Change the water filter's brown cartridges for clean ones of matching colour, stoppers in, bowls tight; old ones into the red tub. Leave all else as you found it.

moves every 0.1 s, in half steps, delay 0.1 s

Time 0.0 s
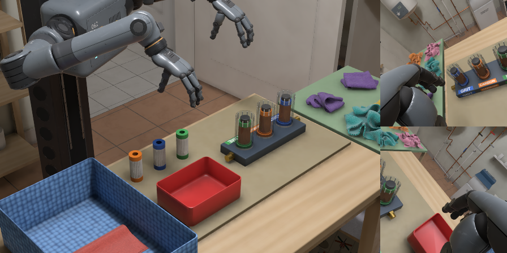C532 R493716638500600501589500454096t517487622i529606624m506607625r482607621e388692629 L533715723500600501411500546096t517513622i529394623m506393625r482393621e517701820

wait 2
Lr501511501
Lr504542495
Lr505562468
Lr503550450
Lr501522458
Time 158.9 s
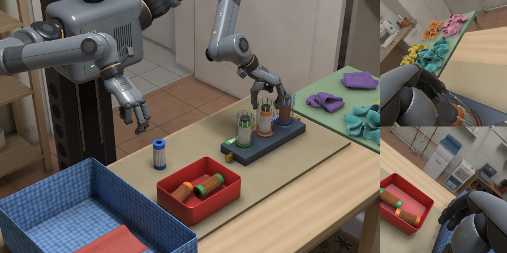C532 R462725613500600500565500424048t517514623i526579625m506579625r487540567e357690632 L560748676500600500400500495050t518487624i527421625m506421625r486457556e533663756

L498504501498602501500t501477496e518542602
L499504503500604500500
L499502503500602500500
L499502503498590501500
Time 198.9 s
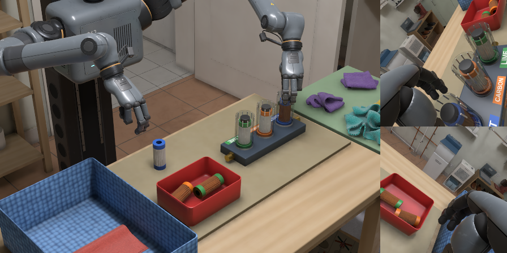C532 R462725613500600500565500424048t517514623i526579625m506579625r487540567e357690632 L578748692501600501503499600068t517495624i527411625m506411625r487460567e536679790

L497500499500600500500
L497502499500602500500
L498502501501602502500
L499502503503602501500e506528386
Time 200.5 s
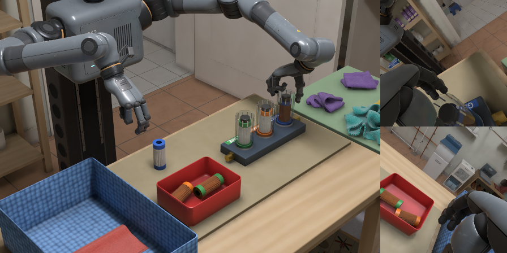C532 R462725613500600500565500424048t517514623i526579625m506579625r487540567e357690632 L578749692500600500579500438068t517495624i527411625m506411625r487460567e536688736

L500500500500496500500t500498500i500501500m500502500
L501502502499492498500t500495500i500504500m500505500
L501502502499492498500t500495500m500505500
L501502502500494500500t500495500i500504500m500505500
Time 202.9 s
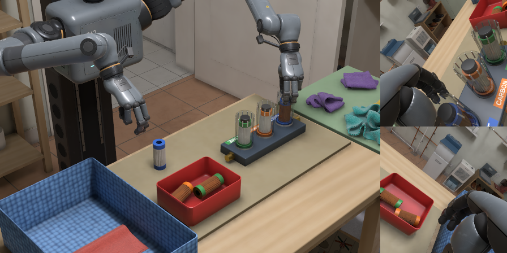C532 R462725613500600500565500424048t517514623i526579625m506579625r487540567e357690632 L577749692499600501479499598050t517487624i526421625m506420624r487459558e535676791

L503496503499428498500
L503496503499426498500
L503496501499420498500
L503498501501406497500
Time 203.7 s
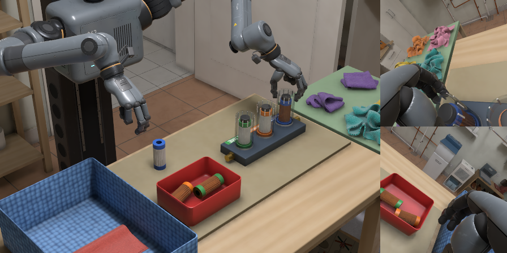C532 R462725613500600500565500424048t517514623i526579625m506579625r487540567e357689632 L578749692499600500400499507050t517487624i526421625m506420624r487458557e537673780

L501496504502392499500
L501494504501392497500e495500403
L501494504502398499500
L501494502502416499500
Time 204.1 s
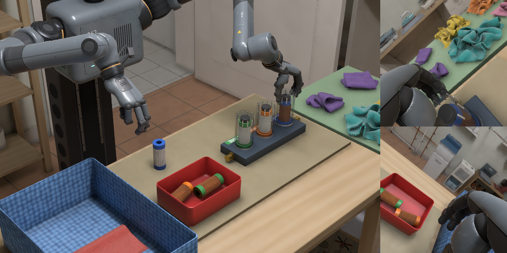C532 R463725613500600500565500424048t517514623i526579625m506579625r487540567e357690632 L578749692499600499427499432050t517488624i526422624m506421624r487458557e538672759

L499492503500438500500i499509499
L499492503499468498500
hold
hold
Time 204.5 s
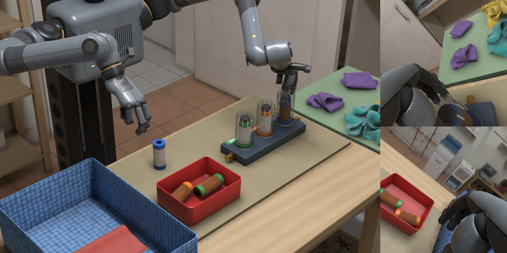C532 R463725613500600500565500424048t517514623i526579625m506579625r487540567e358690632 L578748692500600499466499406050t516488623i526422625m506421625r487458557e537675749

Lt501486498i500506499m500507498
L499492503t500497500i500502500m500502500
L499490503t500501500i500499500m500499500
L498490501500504500500t500501500i500498500m500498500
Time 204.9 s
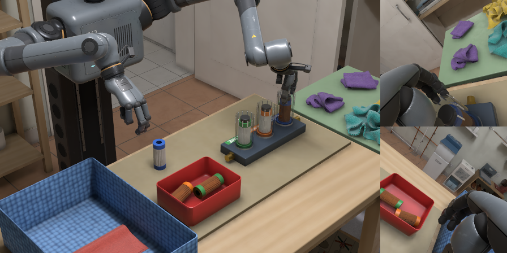C532 R463725613500600500565500424048t517514623i526579625m506579625r487540567e357690632 L578748692500600500466500406052t515489624i526422625m506420625r487458557e537675749

L498494501500522500500t500501500i500498500m500498500e498488511
L498498501500544500500t500502500i500497500m500498500
L500500500500570500500t500506500i501493500m500494500r500501502
L501502502500590500500t501505500i501492500m500493500r500501505
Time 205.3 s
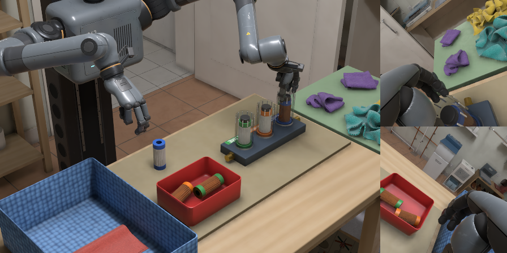C532 R462725613500600500565500424048t517514623i526579625m506579625r487540567e357690632 L578747692500600500445500417057t515492624i527418625m506417625r487458557e537673752

L499500503498598501500t501503500m500495500r500501505e503490587
L496500501498600501500i500498500r500501506
L497500499500602500500r500501505
L497500499500602500500
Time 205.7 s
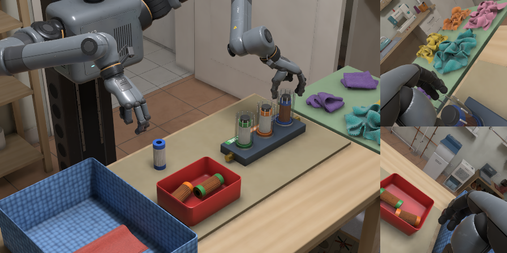C532 R462725613500600500565500424048t517514623i526579625m506579625r487540567e357690632 L578747692500600500403500476068t516496624i527412625m506411625r487460564e538672770

L500502500498600501500t500499500r500500502e488514586
L501502502498600501500
L499500503498596501500
L501500502498592501500
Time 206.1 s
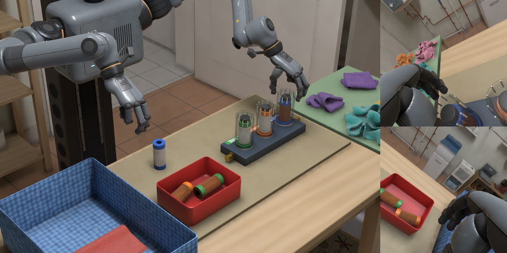C532 R462725613500600500565500424048t517514623i526579625m506579625r487540567e357690632 L578747692500600501409500542067t516495624i527412625m506411625r487460566e535675789

L502500499498584501500
L502500499500574500500
L503500501500570500500
L503500501500570500500
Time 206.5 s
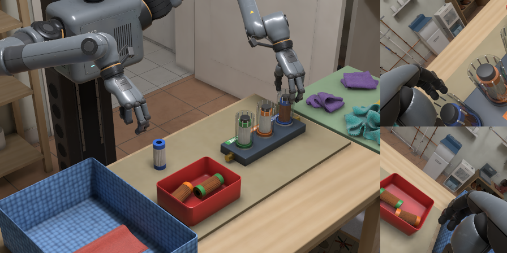C532 R462725613500600500565500424048t517514623i526579625m506579625r487540567e357690632 L578748692500600501458499591067t516495624i527412625m506411625r487460567e534676794

L502500499500572500500e516514475
L500500500501576502500e522528468
L498502501501586502500e527536453
L499502498500596500500
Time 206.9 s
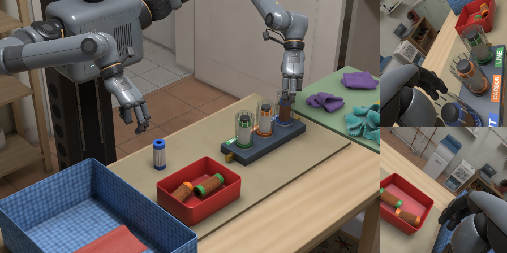C532 R462725613500600500565500424048t517514623i526579625m506579625r487540567e357690632 L578747693500600501513499599067t516495624i527412625m506411625r487460567e537679789

L499502498500600500500
L497502499501602502500
L498502501503602501500e512528392
L501502502502602499500
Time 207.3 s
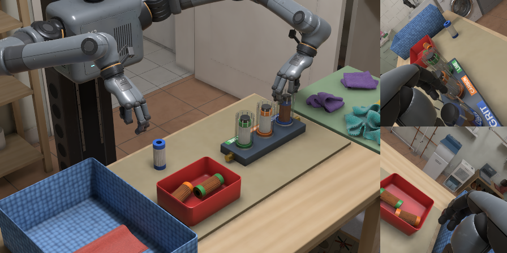C532 R462725613500600500565500424048t517514623i526579625m506579625r487540567e357690632 L578748692500600499578500563067t516495624i527412625m506411625r487460567e542687773

L501500502502602499500
L498502501504598499500e483516395
L498500501504586499500
L500498500503574497500e479494433
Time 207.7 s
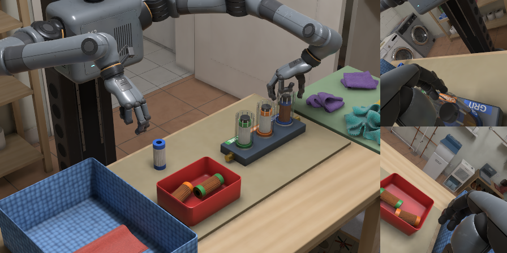C532 R462725613500600500565500424048t517514623i526579625m506579625r487540567e357690632 L578748692500600499600500494067t516495624i527412625m506411625r487460567e542692750

L501500502503568497500e475474439
L501498502503566497500e474466448
L501496502502556499500e479474467
L501498502502532499500
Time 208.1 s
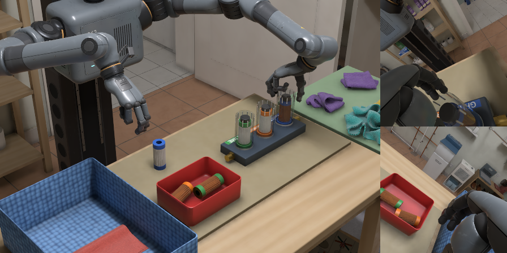C532 R462725613500600500565500424048t517514623i526579625m506579625r487540567e357690632 L578748692500600499584500446067t516495624i527412625m506411625r487460567e537688737

hold
hold
L501500502500500500500
L500500500
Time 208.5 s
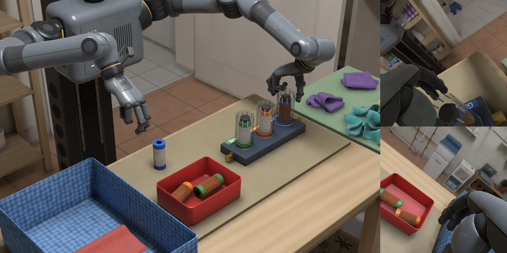C532 R463725613500600500565500424048t517514623i526579625m506579625r487540567e357690632 L578748692500600500579500439067t516495624i527412625m506411625r487460567e535687736

hold
Lt500496500i500503500m500503500
L500502500500496500500t500495500i500504500m500505500
L498502501500492500500t500495500i500504500m500505500
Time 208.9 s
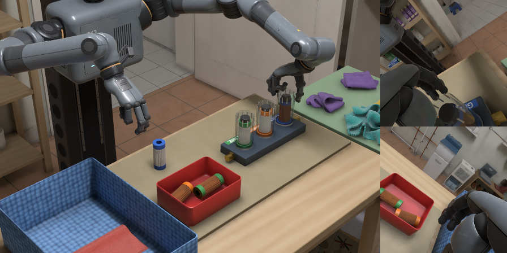C532 R462725613500600500565500424048t517514623i526579625m506579625r487540567e357690632 L578748692500600500579500439064t516493624i527413625m506413625r487460567e535687736

L498502501500492500500t500495500i500505500m500505500
L499500503500494500500t500496500i500505500m500505500
L501500502500496500500t500501500i500505500m500505500
L500500500500496500500i500505500m500506500
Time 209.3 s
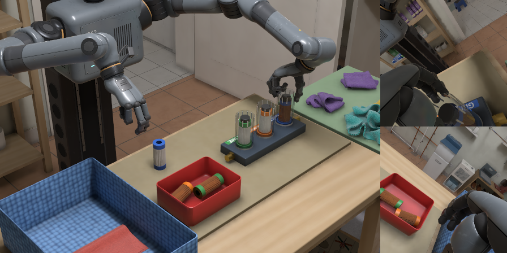C532 R462725613500600500565500424048t517514623i526579625m506579625r487540567e357690632 L578748692500600500582500443054t516489624i527419625m506419625r487460567e536687736

L500500500500494500500t501495500i500502500m500502499
L500500500500490500500t502486499i500504499m500505498r500500498
L502500499500472500500t502478498i499508499m500508498r500500497
L500500500500450500500t502478497i499509499m500510498r500500497e506496515
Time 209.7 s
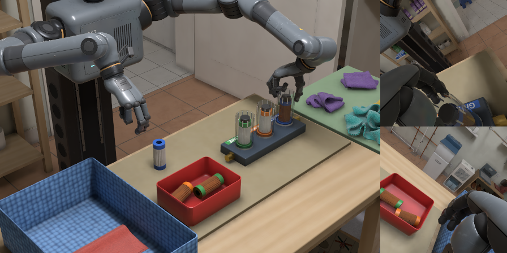C532 R462725613500600500565500424048t517514623i526579625m506579625r487540567e357690632 L578748692500600500585500447052t516489624i527420625m506420625r487460566e536687736

L501500502500422500500t502478497i499512499m500512498r500500497
L501500502500402500500r500500497
L501500502500394500500r500500497e529492609
L500498500498392501500r500500497
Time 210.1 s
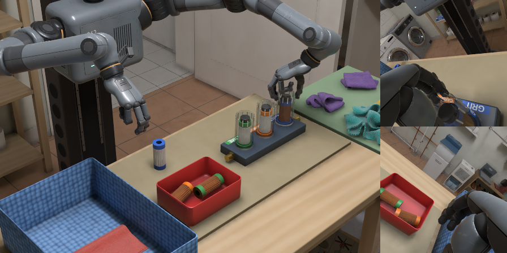C532 R462725613500600500565500424048t517514623i526579625m506579625r487540567e357690632 L578748692500600501600499509051t516487624i527420625m506421625r487460561e539686745

L503498501497392499500
L503498501499392498500r500499497
L500498500499392498500
L503498501499396498500
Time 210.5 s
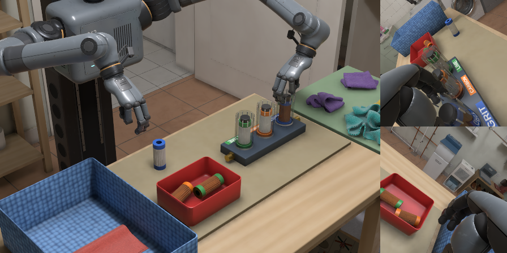C532 R462725613500600500565500424048t517514623i526579625m506579625r487540567e357690632 L578748692500600501569499572051t516487624i527420625m506421625r487459559e541681771

L503498501499408498500r500499499
L503498501499418498500e477478558
L503498501499424498500
L501498502499428498500
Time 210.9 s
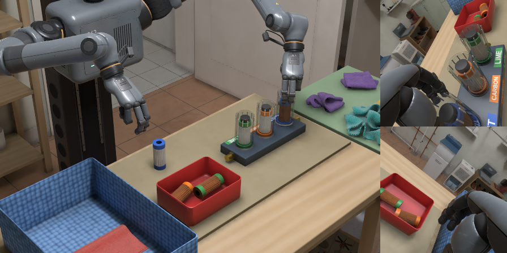C532 R462725613500600500565500424048t517514623i526579625m506579625r487540567e357690632 L578748692499600501505499600051t517487624i527420625m506421625r487458557e536676788

L501498502499432498500
L500498500500432500500
L500498500500428500500
L500498500499422498500
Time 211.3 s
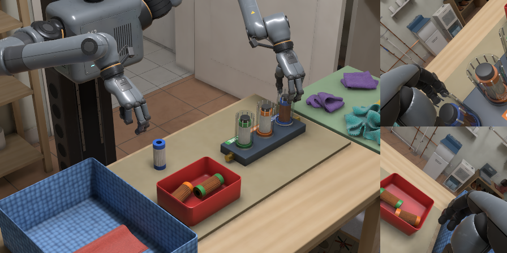C532 R462725613500600500565500424048t517514623i526579625m506579625r487540567e357689632 L578748692499600501448499585051t517487624i527420625m506421625r487458557e534675794

L500498500499414498500
L500498500500404500500t500478496r500499500
L500498500500396500500
L502498499500392500500
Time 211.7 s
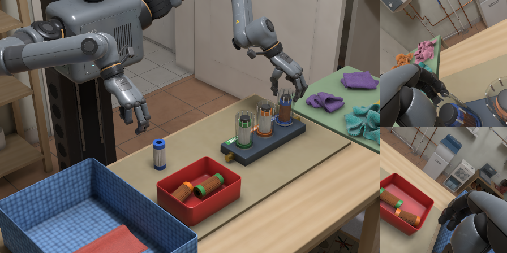C532 R462725613500600500565500424048t517514623i526579625m506579625r487540567e357689632 L578748692499600500406500533050t516487624i527420625m506421625r486457557e535675789

L503498501500392500500
L503498501500392500500e504488400
L503496501503392501500
L501496502503392501500
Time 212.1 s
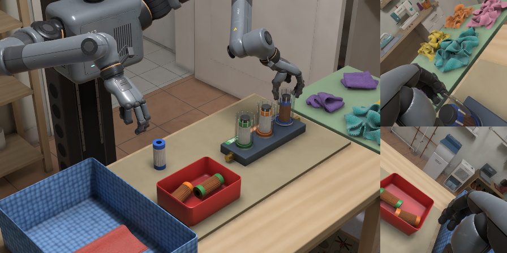C532 R462725613500600500565500424048t517514623i526579625m506579625r487540567e357690632 L578748692500600499411500454051t515488623i526421625m506421625r486457557e538673770

L501494502500400500500t503477496i499510498e494508417
L500494500500418500500
L500494500500444500500
L500494500500472500500t504477497
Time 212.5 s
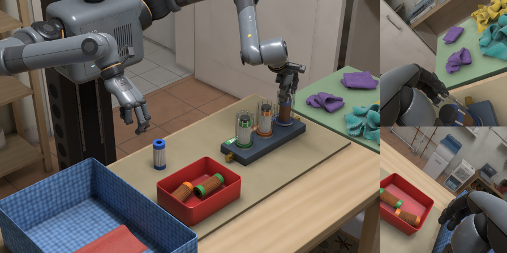C532 R463725613500600500565500424048t517514623i526579625m506579625r487540567e357690632 L578748692500600500460500408051t514488623i526421625m506421625r486457557e537675752

hold
hold
L500492500t503482498i499508499m500509498
Lt501493500i500503500m500503500
L500490500t499500500i500499500m500499500
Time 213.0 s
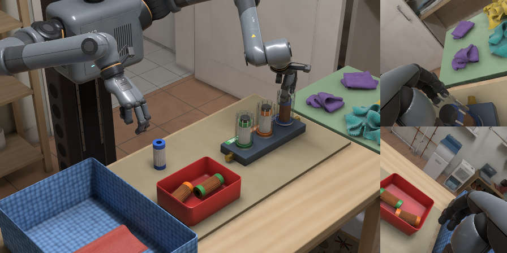C532 R463725613500600500565500424048t517514623i526579625m506579625r487540567e357690632 L578748692500600500466500406051t515488623i526421625m506421625r486457557e537676749

L500490500500504500500t500501500i500499500m500499500
L500492500500522500500t500501500i500498500m500498500
L498498501500544500500t500502500i500498500m500498500
L501502502498570501500t500504500i500495500m500495500r500500501e504482554
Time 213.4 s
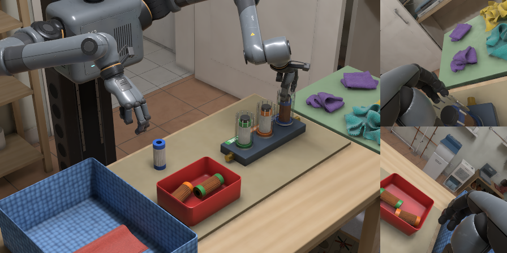C532 R462725613500600500565500424048t517514623i526579625m506579625r487540567e357690632 L578746692500600500460500408055t515490624i527419625m506419626r486457557e537675750

L501502502498590501500t501506500i501493500m500492499r500501505
L498500501500598500500t502504500m500494499
L496500501500602500500m500498499r500501505
L498502501498602501500t501500500r500501505e496504596
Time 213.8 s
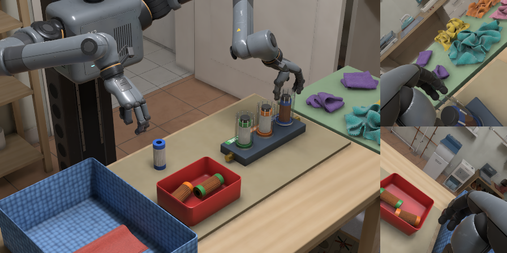C532 R462725613500600500565500424048t517514623i526579625m506579625r487540567e357690632 L578746692500600500414500449067t515495624i527412625m506411625r487458561e538672765

L498502501498600501500r500501504
L498500501500600500500r500501503
L499502503500600500500
L501502502498596501500
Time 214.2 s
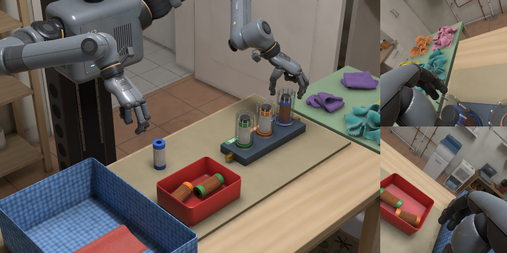C532 R462725613500600500565500424048t517514623i526579625m506579625r487540567e357690632 L578747692500600501403500524067t516495624i527412625m506411624r487459566e537675785

L503502501499592503500
L503500501498584501500
L503500501498574501500
L503500501500570500500e500490489
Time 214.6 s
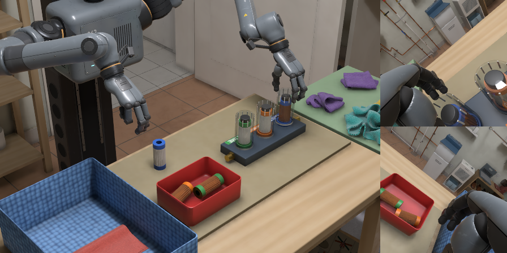C532 R462725613500600500565500424048t517514623i526579625m506579625r487540567e357690632 L578747692500600500441500581067t516495624i527412625m506411624r487460566e534677795

L503500501500570500500
L502498499500570500500e514512475
L500502500501572502500e522532472
L498504501501582502500
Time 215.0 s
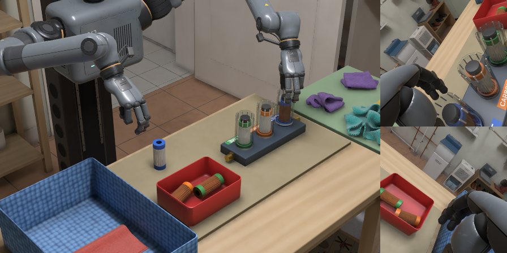C532 R462725613500600500565500424048t517514623i526579625m506579625r487540567e357690632 L578747692500600500490500599067t516495624i527412625m506411624r487460566e535677791

L498502501500596500500
L499500498500602500500
L499500498501602502500
L498502501503602501500e513530394
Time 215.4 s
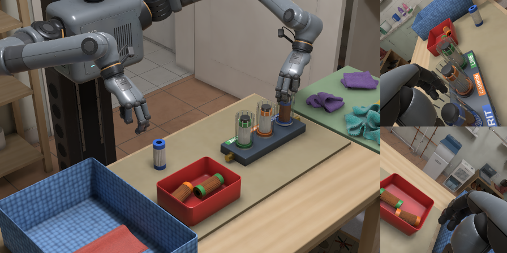C532 R462725614500600500565500424048t517514623i526579625m506579625r487540567e357690632 L578747692500600500555500583067t516495624i527412625m506411624r487460566e541684778

L499502503502602499500
L500502500502602499500
L500502500502598499500e484516391
L500502500504586499500
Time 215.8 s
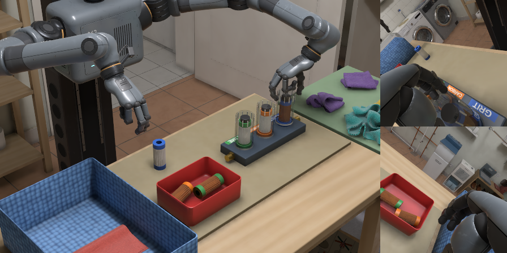C532 R462725613500600500565500424048t517514623i526579625m506579625r487540567e357690632 L578747692500600499595501531067t516495624i527412625m506411624r487460566e542691756

L501498502503574497500e479498435
L499500503503568497500e476480443
L501498504503564497500e473466446
L501498502502558499500e474470461
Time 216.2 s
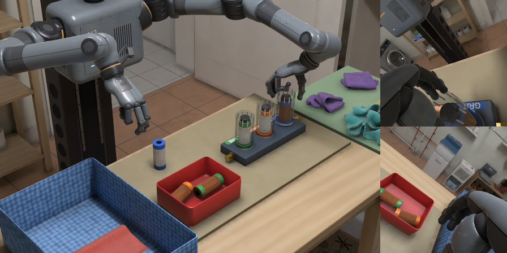C532 R462725613500600500565500424048t517514623i526579625m506579625r487540567e357690632 L578748692500600499593500464067t516495624i527412625m506411624r487460566e538690740

L500498500502538499500
hold
hold
hold
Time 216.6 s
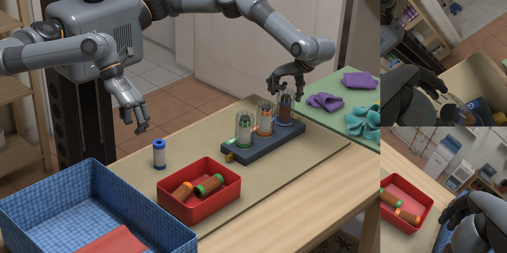C532 R462725613500600500565500424048t517514623i526579625m506579625r487540567e357690632 L578747692500600500579500439067t516495624i527412625m506411624r487460566e535686735

hold
L500500500500496500500t501495500i500505500m500505500
L500502500500492500500
L499502503500492500500t500495500i500505500m500505500
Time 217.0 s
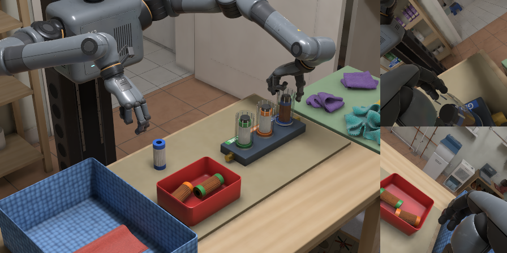C532 R462725613500600500565500424048t517514623i526579625m506579625r487540567e357690632 L578747692500600500580500440065t516494624i527413625m506413624r487460566e535686735

L500502504497494499500t500496500i500505500m500505500
L501500502497496499500t500496500i500505500m500505500
L500500500500496500500t500496500i500505500m500505500
L500500500500494500500t500501500i500505500m500499500
